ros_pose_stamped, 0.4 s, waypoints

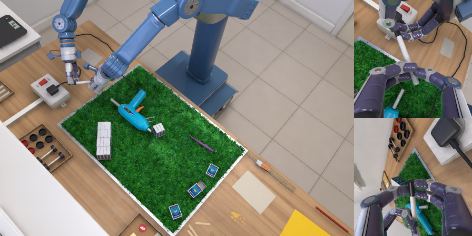R 743 -92 105, 46 58 -67, -44 -50 -74, 8, tips 0 -15 131, 12 10 131, -12 11 131. L 671 -41 110, 8 -54 -84, -87 -45 21, 0, tips 0 9 130, 12 0 128, -12 -10 131. Camera 1082 637 1141, -44 -27 -86, -66 74 10
right_pose: {position: {x: 0.7425, y: -0.0916, z: 0.1054}, orientation: {x: -0.858, y: 0.313, z: -0.127, w: 0.387}}
right_gripper: {position: 0.0081}
right_thumb: {thumb_x: 0.0000, thumb_y: -0.0151, thumb_z: 0.1305}
right_index: {index_x: 0.0115, index_y: 0.0097, index_z: 0.1313}
right_middle: {middle_x: -0.0115, middle_y: 0.0106, middle_z: 0.1314}
left_pose: {position: {x: 0.6713, y: -0.0415, z: 0.1096}, orientation: {x: 0.834, y: -0.473, z: 0.174, w: 0.226}}
left_gripper: {position: 0.0000}
left_thumb: {thumb_x: 0.0000, thumb_y: 0.0089, thumb_z: 0.1296}
left_index: {index_x: 0.0115, index_y: -0.0001, index_z: 0.1278}
left_middle: {middle_x: -0.0115, middle_y: -0.0099, middle_z: 0.1310}

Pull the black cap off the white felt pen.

right_pose: {position: {x: 0.7431, y: -0.0917, z: 0.1048}, orientation: {x: -0.855, y: 0.321, z: -0.126, w: 0.387}}
right_gripper: {position: 0.0000}
right_thumb: {thumb_x: 0.0000, thumb_y: -0.0079, thumb_z: 0.1254}
right_index: {index_x: 0.0115, index_y: 0.0037, index_z: 0.1279}
right_middle: {middle_x: -0.0115, middle_y: 0.0034, middle_z: 0.1273}
left_pose: {position: {x: 0.6717, y: -0.0421, z: 0.1096}, orientation: {x: 0.834, y: -0.471, z: 0.178, w: 0.223}}
left_gripper: {position: 0.0005}
left_thumb: {thumb_x: 0.0000, thumb_y: 0.0030, thumb_z: 0.1262}
left_index: {index_x: 0.0115, index_y: 0.0012, index_z: 0.1268}
left_middle: {middle_x: -0.0115, middle_y: 0.0026, middle_z: 0.1225}
